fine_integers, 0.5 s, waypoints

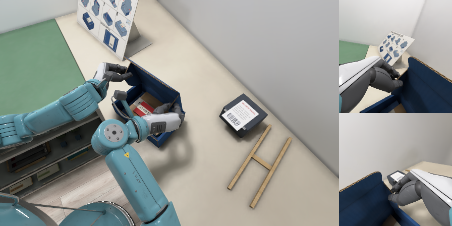R 588 -48 168, 77 34 -54, 41 -91 1, 0, tips 17 39 124, 21 55 127, 4 52 125. L 598 155 163, 80 -24 -55, -29 -96 1, 0, tips 19 -40 124, 24 -55 127, 4 -56 123. Base. Camera 340 -219 644, 41 30 -86, 62 -78 2
58785,-4776,16814,-25402,-5494,-13893,0,1704,3871,12424,2099,5498,12679,433,5156,12466,59783,15532,16347,26217,-3772,14072,38,1861,-4041,12395,2384,-5520,12684,431,-5638,12270,0,0,0

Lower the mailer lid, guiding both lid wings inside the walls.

56446,-4048,14731,-25224,-5723,-13747,0,1403,5571,11724,1974,3860,12041,453,4813,12313,57516,14946,14471,26075,-4012,13996,0,1439,-5375,11872,1993,-3721,11953,432,-5620,12260,-1,-34,-6
